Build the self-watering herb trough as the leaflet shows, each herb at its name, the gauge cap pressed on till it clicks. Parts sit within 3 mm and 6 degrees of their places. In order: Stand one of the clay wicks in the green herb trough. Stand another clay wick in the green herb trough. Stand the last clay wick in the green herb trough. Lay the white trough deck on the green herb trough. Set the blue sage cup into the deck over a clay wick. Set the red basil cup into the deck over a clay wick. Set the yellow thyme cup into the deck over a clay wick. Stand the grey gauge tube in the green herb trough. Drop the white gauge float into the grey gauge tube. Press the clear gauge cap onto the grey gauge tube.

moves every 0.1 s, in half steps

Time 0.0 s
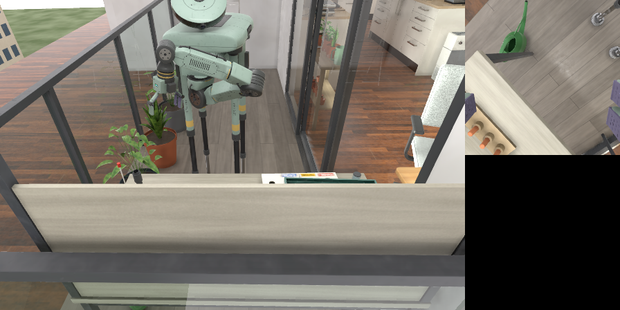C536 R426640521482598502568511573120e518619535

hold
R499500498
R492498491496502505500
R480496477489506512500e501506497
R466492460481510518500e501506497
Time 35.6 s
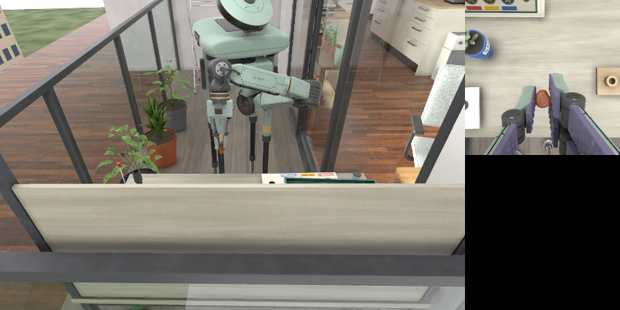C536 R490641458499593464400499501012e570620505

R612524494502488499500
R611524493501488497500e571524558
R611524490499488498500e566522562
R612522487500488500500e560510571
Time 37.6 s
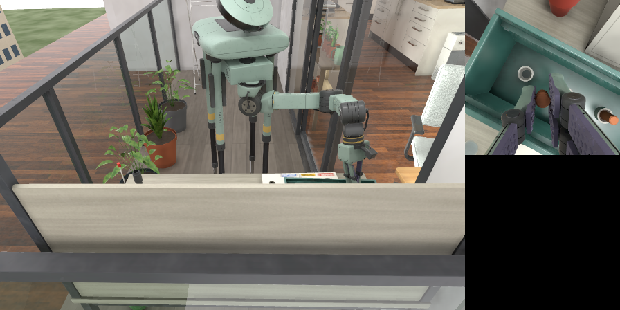C536 R602670433514594469409500459012e602643537

R550566478
R524560489499496498500
R505536497
hold
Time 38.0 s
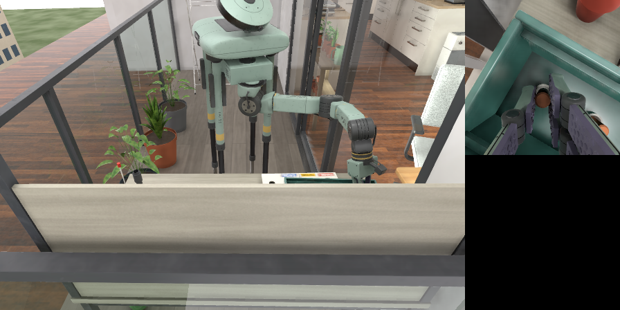C536 R609682430516594469410500455012e602648536

hold
hold
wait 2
R497500499
hold
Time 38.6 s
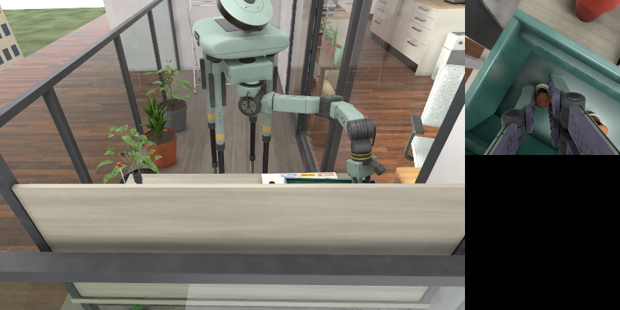C536 R609682430516594469410500456012e602648536

R499500498
hold
hold
R501512502
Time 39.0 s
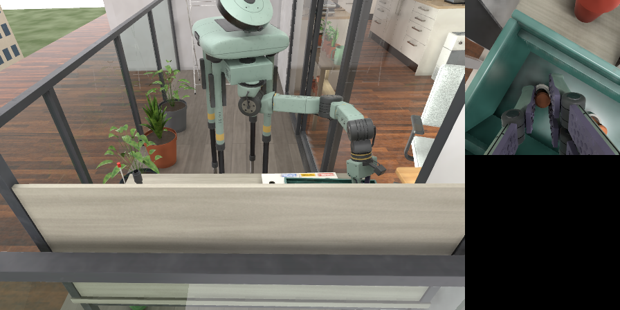C536 R609682430516594469410500456012e602648536

R503524501
R503528501
R500524500
R498522501
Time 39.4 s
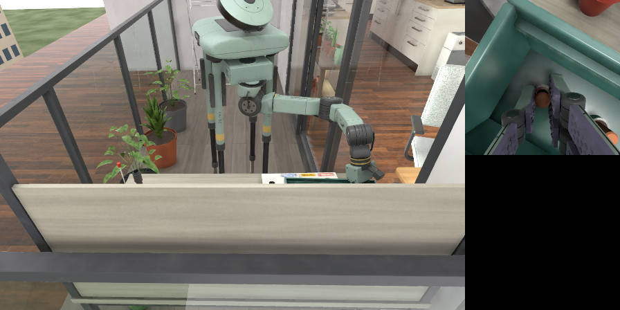C536 R609687430516594469410500456012e603651537

R500520500
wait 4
R500502500
hold
hold
R500502500500500500511
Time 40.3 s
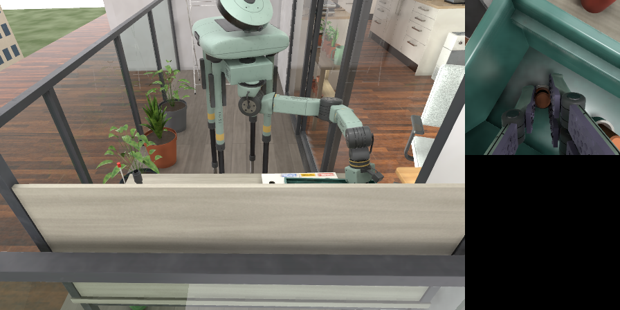C536 R609689430516594469410500456012e603652537

hold
hold
hold
hold
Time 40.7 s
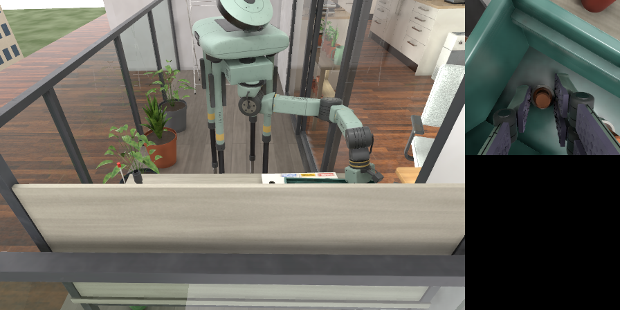C536 R609689430516594469410500456023e603652537

hold
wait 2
R500470500
R500438500500500500503
R498408501500504500500
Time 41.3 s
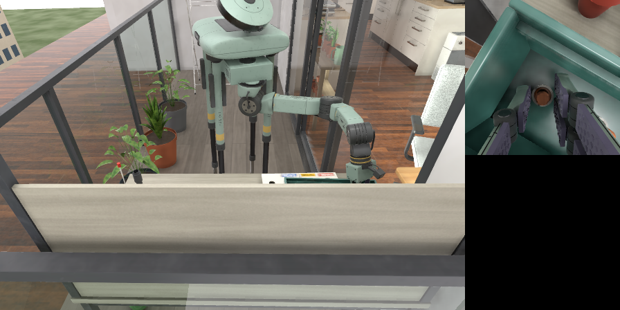C536 R609683430516594469410500455024e602649537

R494402506500508500500
R481400515500512500500
R464414529503516501500
R442442549503518501500
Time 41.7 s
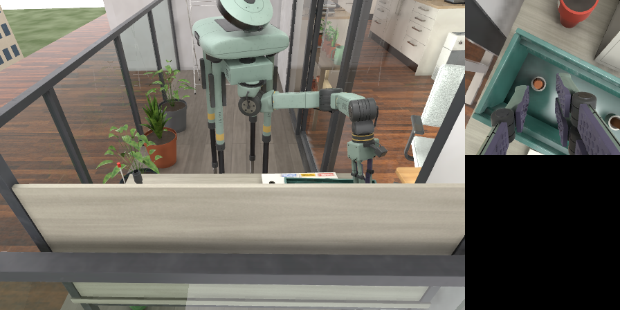C536 R605664433513594468407500463026e601639537

R426474562503518501500e516502545
R417498570501518502500
R417510570504518502500
R414516570504518502500
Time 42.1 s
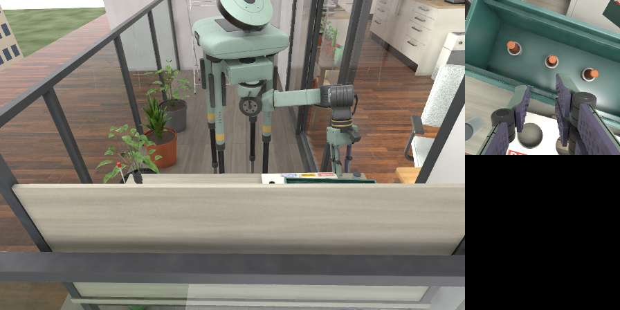C536 R589661447509594467403501475027e605640547

R416516569504518502500
R416518572504520502500
R417524570504520502500
R428542561504518502500
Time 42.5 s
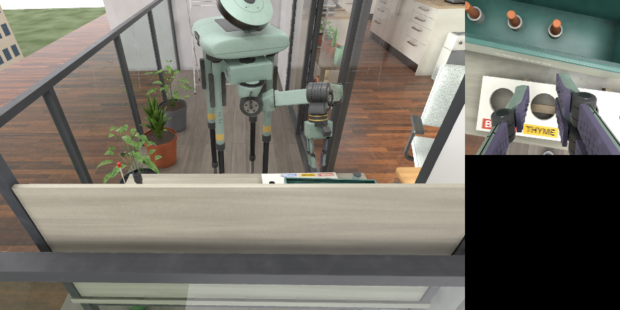C536 R572664461504595468401501489026e607643555

R437562550504518502500
R461570531504514502500
R483560514501508502500e506544508
R495538503501504502500
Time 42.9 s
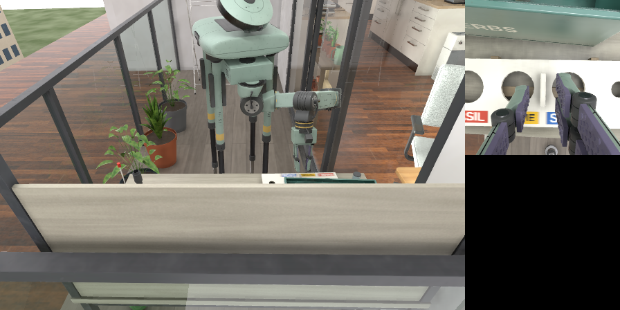C536 R563677469501595469400501498026e608651559

hold
hold
hold
R500522500
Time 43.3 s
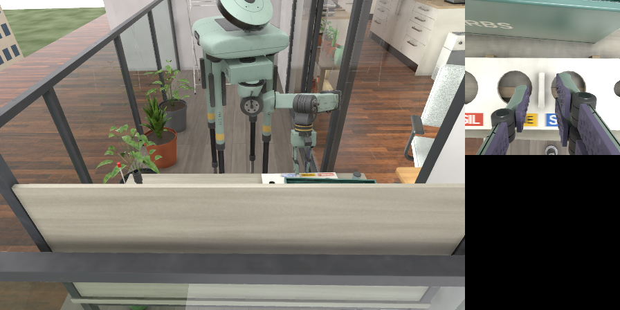C536 R562678469500595469400500499026e608652558

R501544497
R501554497
R499546496
R501528497
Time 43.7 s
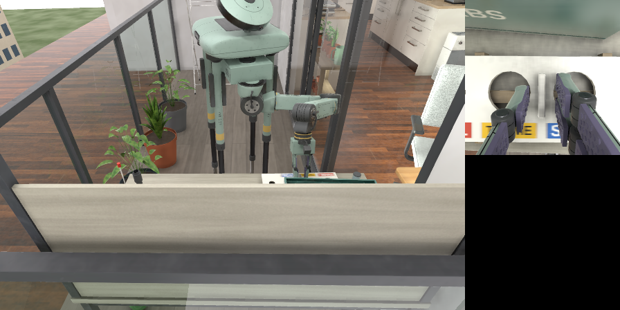C536 R563688468500595469400500499026e609657559

hold
hold
R500498500500500500473
hold
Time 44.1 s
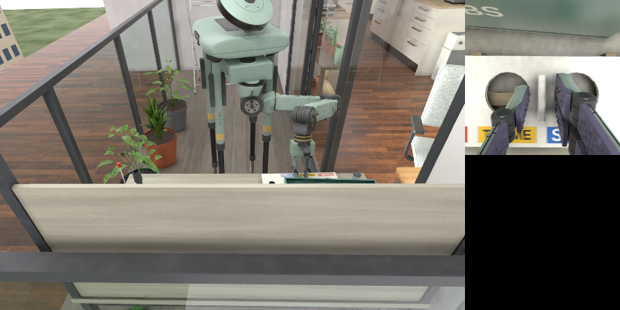C536 R563689468500595469400500499026e609658560

hold
hold
hold
hold
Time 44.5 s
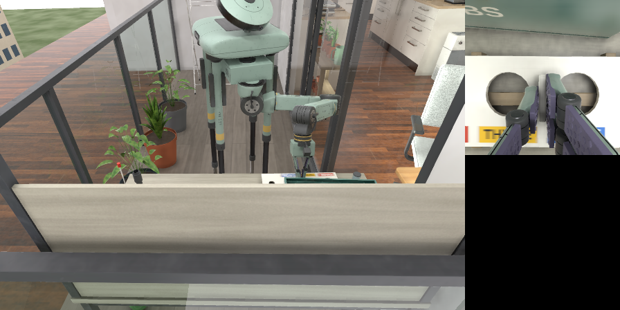C536 R563689468500595469400500499007e609658560

hold
hold
hold
hold
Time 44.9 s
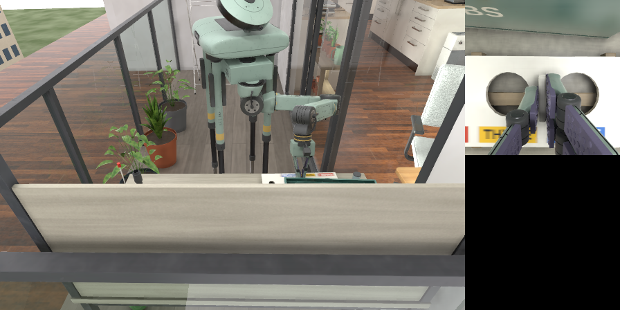C536 R563689468500595469400500499006e609658560

R500468500
R502436499500502500500
R504404499
R511394498500502500500
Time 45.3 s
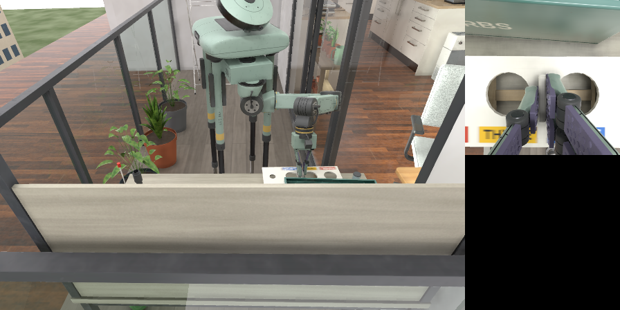C536 R563678468500595469400500500006e608651558

R523388494500502500500e491426497
R535396488500504500500e488420508
R558420478
R579444466500502500500
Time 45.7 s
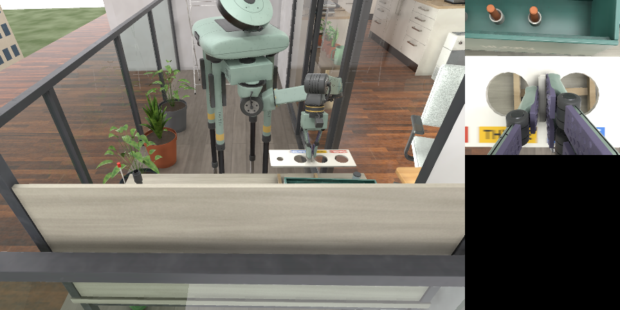C536 R571656465499595469400500502006e606637558

R582474447500502500500
R572492427499504498500
R541500407
R510504394499502498500
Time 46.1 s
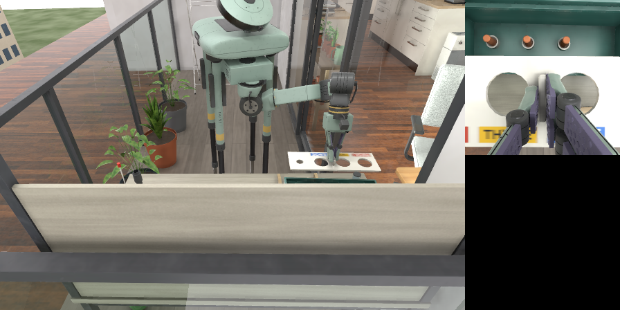C536 R585653451498595470400499505006e604635548

R485516396498502497500
R474530409
R480546441497502499500
R490552471
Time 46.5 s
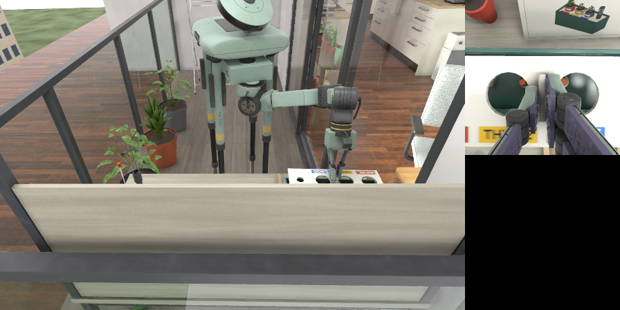C536 R582657434498595470400500506006e599635533

R497536492
R499514498
hold
hold
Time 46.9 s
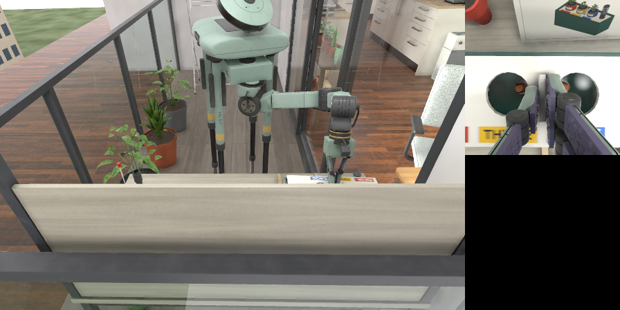C536 R581663432498595469400500507006e599638534

R501508502
R499518503
R499520503
R500518500
